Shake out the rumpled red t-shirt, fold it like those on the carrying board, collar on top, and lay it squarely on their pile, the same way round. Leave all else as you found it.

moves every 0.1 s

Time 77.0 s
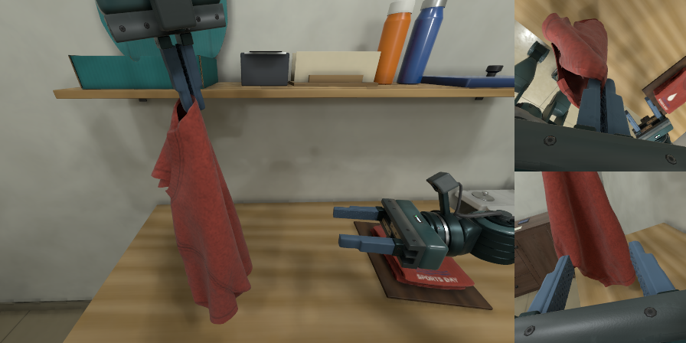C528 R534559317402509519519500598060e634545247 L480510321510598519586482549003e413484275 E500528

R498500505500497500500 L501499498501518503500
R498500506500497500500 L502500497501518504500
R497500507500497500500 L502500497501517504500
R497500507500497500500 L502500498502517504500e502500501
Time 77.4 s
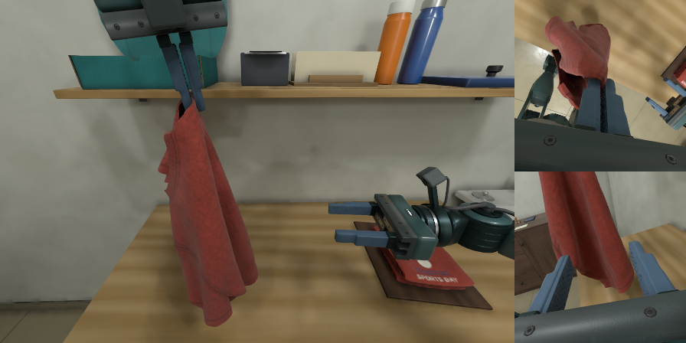C528 R533559320402509515515500599060e633547252 L481510320510598518596486524003e413485277 E500528

R497500507500497500500 L501500498502517504500
R497499507500497500500 L502500497501518504500
R497499507500497500500 L502500498501518504500
R497500507500497500500e496499513 L502500498501517504500
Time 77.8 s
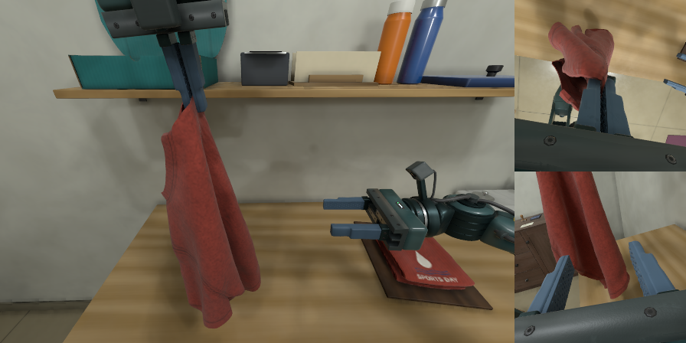C528 R532558323401509510510500599060e632548257 L481510319508598518600492498003e413486278 E500528

R496501507500497500500 L502500497502517504500
R496500508500497500500 L502500498502517504500
R496500508500497500500 L502500498501517505500
R496500507500497500500 L503500498501517505500
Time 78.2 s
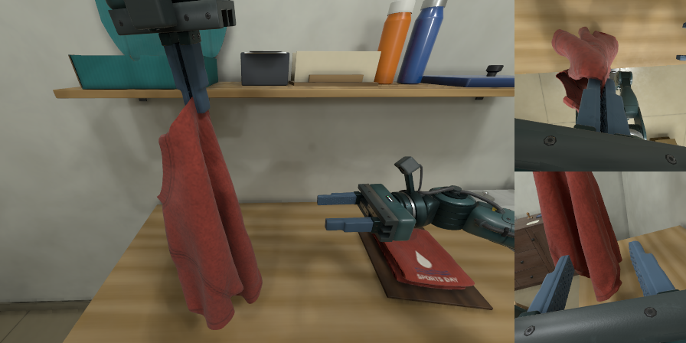C528 R531558326401509506506500600060e630548262 L482510318507598518597498475003e415486280 E500528

R497500507500497500500 L503500498501518504500
R496500507500497500500 L502500498501518504500
R496500507500497500500 L501500498501517504500
R497500506500497500500 L502499498501517504500e501499500
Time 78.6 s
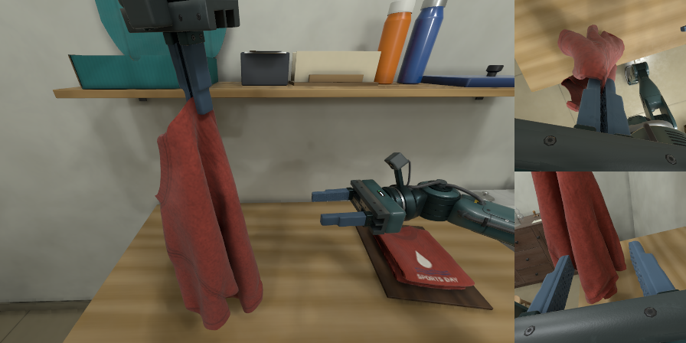C528 R529558329400509501501500600060e628549267 L483510317505598518586505448003e416487282 E500528

R497500506500497500500 L502500498501517504500e502496496
R497500505500497500500 L502500498502517504500e502495494
R497500505500497500500 L502500499502518504500
R497500504500497500500 L502499499501518504500
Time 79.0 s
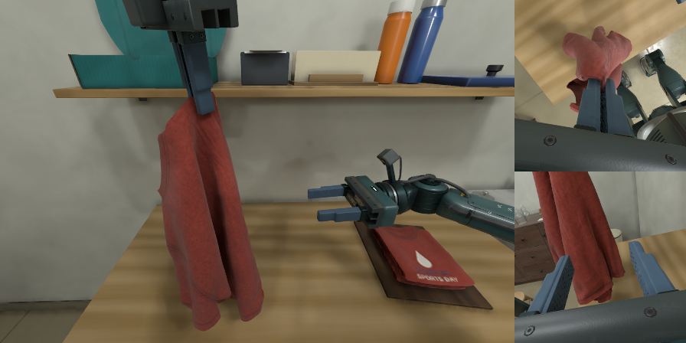C528 R528558331400509496496500600060e625549272 L484510316504598519569511428003e416486281 E500528

R497500504500497500500 L502500499501517504500
R498500503500497500500 L501500499501517504500e501497497
R499500503500497500500 L501500499501518504500e500494493
R499500502500497500500 L501499499502518504500
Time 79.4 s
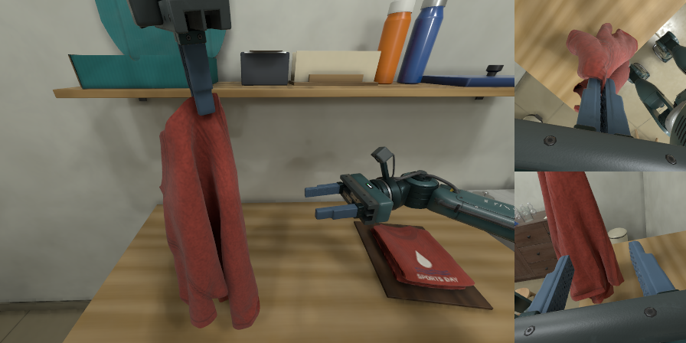C528 R527558332401509491491500600060e623550275 L485510316504598520547516413003e417485280 E500528

R499500501500497500500 L500500500502517504500
R499500500500497500500 L500500500501516504500
L500500500500510502500
hold
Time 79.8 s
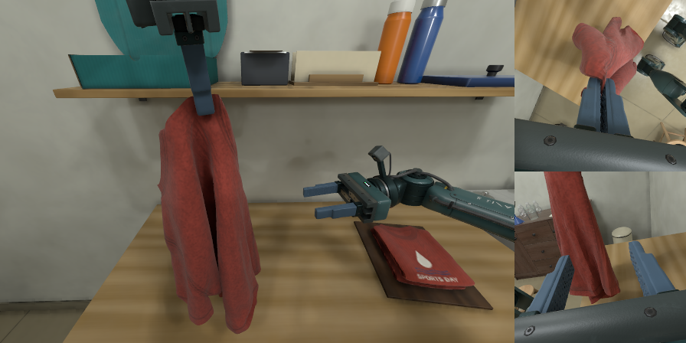C528 R526558332401509488488500599060e622550277 L485510316503598520529519406003e417486281 E500528

hold
L500500500500500500500
hold
hold
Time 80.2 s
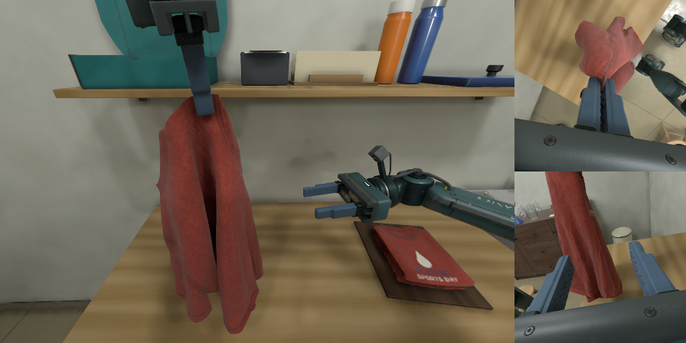C528 R526558332401509488488500599060e622550277 L485510316504598520529518406003e417486281 E500528

hold
hold
hold
hold
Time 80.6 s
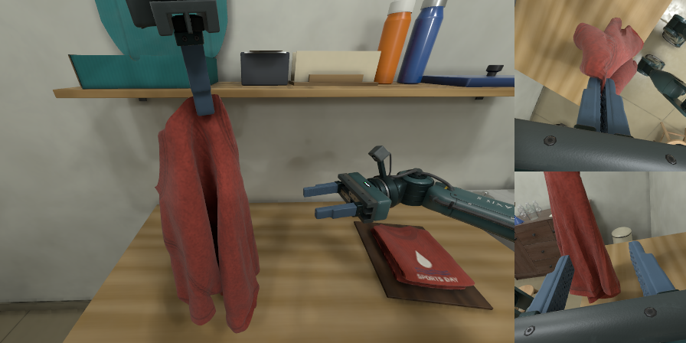C528 R526558332401509488488500599060e622550277 L485510316503598520529518406003e417486281 E500528

hold
hold
hold
hold
hold
